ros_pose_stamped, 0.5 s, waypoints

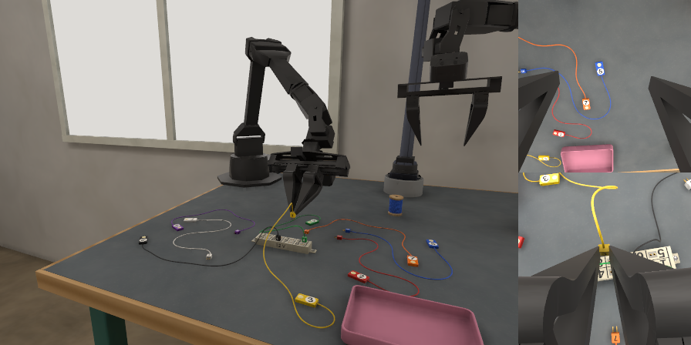R 453 -137 73, 66 3 -75, -1 -100 -5, 7. L 291 78 187, -4 5 -100, 0 100 5, 66. Camera 944 67 258, -85 -48 -22, -49 87 -1
right_pose: {position: {x: 0.4531, y: -0.1365, z: 0.0726}, orientation: {x: -0.935, y: 0.014, z: -0.353, w: 0.021}}
right_gripper: {position: 0.0067}
left_pose: {position: {x: 0.2909, y: 0.0779, z: 0.1868}, orientation: {x: 0.002, y: -1.000, z: -0.023, w: 0.018}}
left_gripper: {position: 0.0660}

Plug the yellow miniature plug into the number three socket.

right_pose: {position: {x: 0.4498, y: -0.1386, z: 0.0625}, orientation: {x: -0.925, y: -0.045, z: -0.378, w: 0.019}}
right_gripper: {position: 0.0017}
left_pose: {position: {x: 0.2909, y: 0.0779, z: 0.1866}, orientation: {x: 0.002, y: -1.000, z: -0.023, w: 0.019}}
